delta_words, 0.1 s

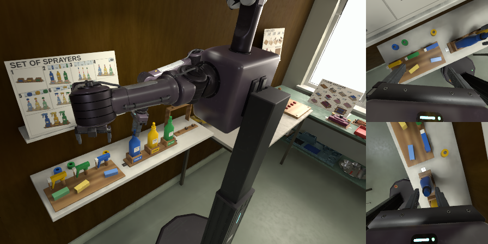R -159 692 949, -15 98 -10, -50 1 87, 40. L -310 641 784, -7 96 25, 97 0 26, 110. Base. Camera 1691, 7 53 84, 99 -13 0

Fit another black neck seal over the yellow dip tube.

R right 5 up 21 away 6 tipaway 0 L right 0 B500500500
